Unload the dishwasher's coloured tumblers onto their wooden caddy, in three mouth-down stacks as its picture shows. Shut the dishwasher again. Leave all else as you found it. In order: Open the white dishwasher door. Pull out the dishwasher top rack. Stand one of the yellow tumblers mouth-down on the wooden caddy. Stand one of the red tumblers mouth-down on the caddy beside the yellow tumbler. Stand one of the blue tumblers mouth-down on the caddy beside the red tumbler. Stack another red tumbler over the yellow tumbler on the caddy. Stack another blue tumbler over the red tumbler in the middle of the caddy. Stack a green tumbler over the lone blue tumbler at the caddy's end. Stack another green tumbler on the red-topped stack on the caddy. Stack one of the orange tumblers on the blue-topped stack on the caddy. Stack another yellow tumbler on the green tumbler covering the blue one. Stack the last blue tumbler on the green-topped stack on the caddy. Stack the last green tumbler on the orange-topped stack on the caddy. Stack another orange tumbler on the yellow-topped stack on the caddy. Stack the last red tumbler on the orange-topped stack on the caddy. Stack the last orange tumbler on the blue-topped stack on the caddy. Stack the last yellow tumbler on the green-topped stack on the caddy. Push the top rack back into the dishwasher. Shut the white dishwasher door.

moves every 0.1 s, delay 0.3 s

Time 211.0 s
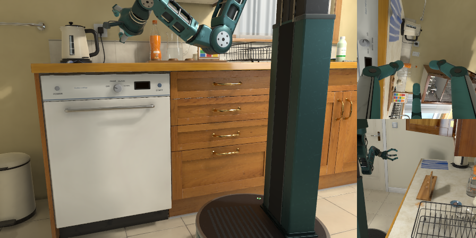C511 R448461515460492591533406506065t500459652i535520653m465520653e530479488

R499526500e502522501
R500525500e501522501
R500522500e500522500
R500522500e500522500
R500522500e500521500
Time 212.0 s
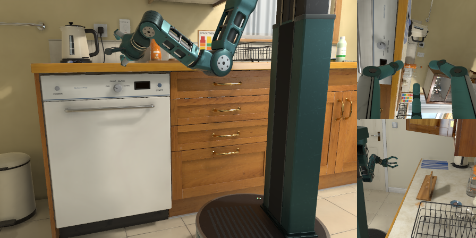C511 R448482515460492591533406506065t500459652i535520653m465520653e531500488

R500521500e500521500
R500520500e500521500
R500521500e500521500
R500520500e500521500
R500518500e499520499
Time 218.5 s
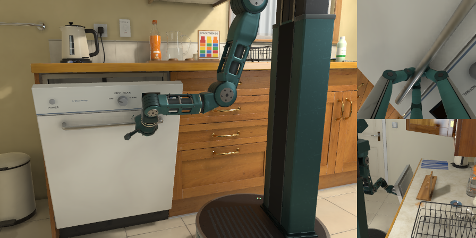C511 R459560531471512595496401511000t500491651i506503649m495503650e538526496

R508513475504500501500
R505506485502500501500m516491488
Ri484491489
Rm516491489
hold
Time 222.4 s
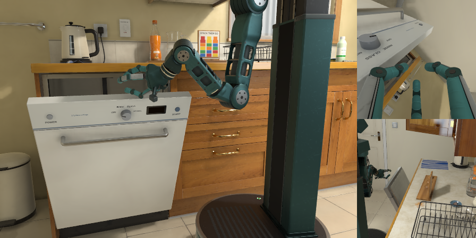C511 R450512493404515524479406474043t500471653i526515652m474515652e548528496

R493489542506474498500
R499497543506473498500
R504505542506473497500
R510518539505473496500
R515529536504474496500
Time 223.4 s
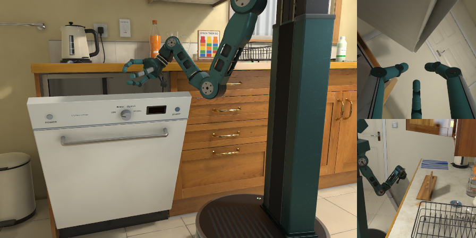C511 R449512531425530441507415448043t500471653i526515652m474515652e533522524

R508525481505499495500
R507522477505501496500
R508520473506502496500
R511520464507502496500
R513520456509503496500i503502501
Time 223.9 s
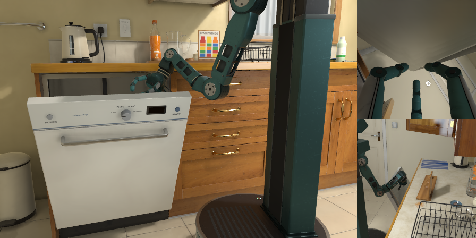C511 R456529530440541431508418444043t500471653i526515652m474515652e537524522

R515523450511504497500
R517526445511505497500i504502502
R517530444511505498500i505503502
R517534445510504499500
R517537448510502500500i505503502
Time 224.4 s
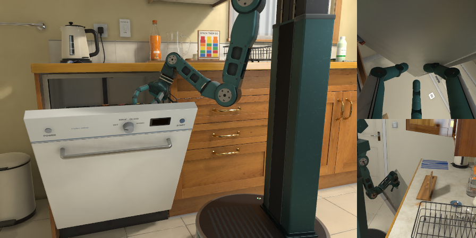C511 R462541510441556441499427432040t500471653i523513651m474515652e548528508

R517539451509502500500i506503501
R515538454507501500500
R513536459506500500500
R511532467505499501500i505503501
R510528473504499501500
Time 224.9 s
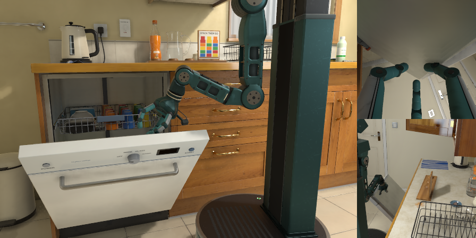C511 R470560483440567457493441420041t500471653i524514653m474515652e566529503

R507521481503500500500
R504515486502500500500i503502501
R502508492
hold
Ri502501500
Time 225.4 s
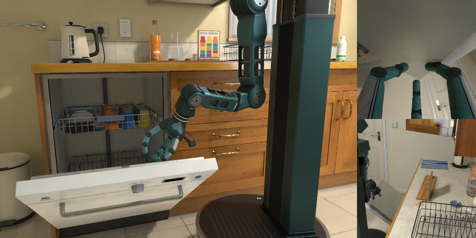C511 R475576467439570462493448415044t500471653i527516653m474515652e567529505

Ri501501500
R499498501
R496489509
R492480519502499500500i499499500
R487477533506498500500i498499500
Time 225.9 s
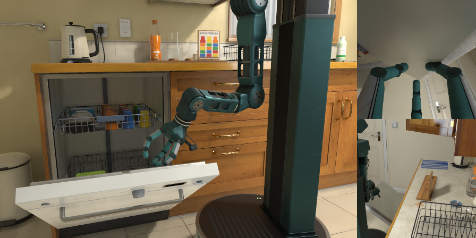C511 R476578465439570463493449414044t500471653i527516653m474515652e566529505

R481478544509497499500
R477483551513496499500
R475488554515495499500
R474492556517495499500
R474494556517495498500
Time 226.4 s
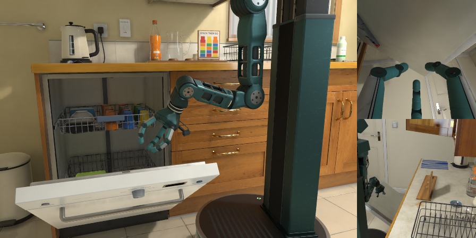C511 R470568481442574467496457410043t500471653i526515653m474515652e565529504

R474494556517495498500
R474494556518495498500
R474495555518494498500
R474494555518494498500
R474494556517494498500
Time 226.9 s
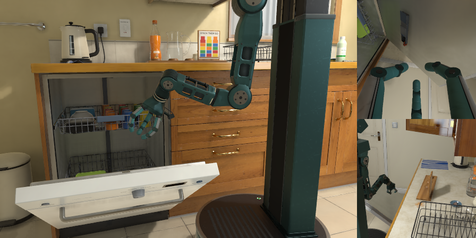C511 R457564511447584485505485401043t500471653i526515653m474515652e554529502

R474494555517494498500
R474494555517494498500
R474494555517494498500
R474494556517494498500
R474494555517494497500
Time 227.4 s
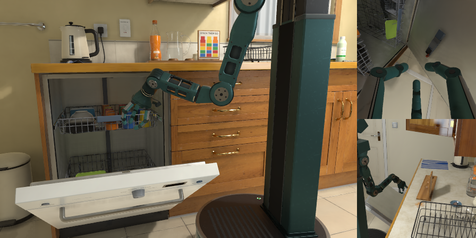C511 R444561541452588505516515402043t500471653i526515653m474515652e539527506

R475495555515495497500
R475496555514495497500
R476497553511495497500
R478499549508496498500
R483503539504498499500
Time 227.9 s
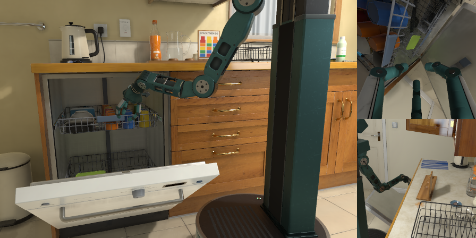C511 R432558572456586525528540412043t500471653i526515653m474515652e525520516

R488507527501499499500
R493505513
hold
hold
R500500499
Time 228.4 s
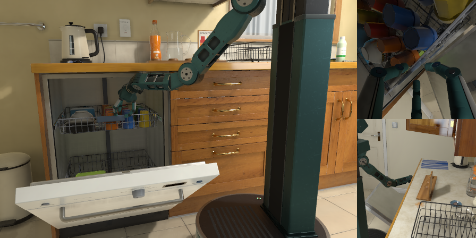C511 R424559594459586531534546418043t500471653i526515653m474515652e512508529

R500502499
R500509499
R501516499
R501518500
R501516500
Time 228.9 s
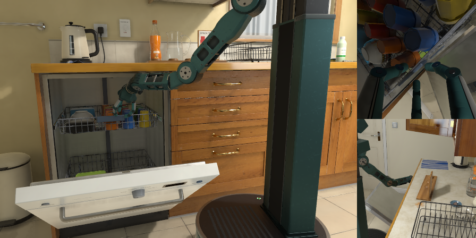C511 R424559594459585531534546418043t500471653i526515653m474515652e511507530

R500514500
R501512499501500500500
R501506496
R503501491500501499500
R505499482498502498500
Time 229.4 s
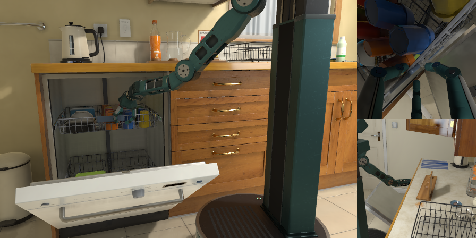C511 R424568594459585531534546418043t500471653i526515653m474515652e509505531

R508499472497502497500t500503499
R512499460496502496500t500505499
R515498451495502495500t500506498
R518498443495502494500
R520498438494502493500t500507498
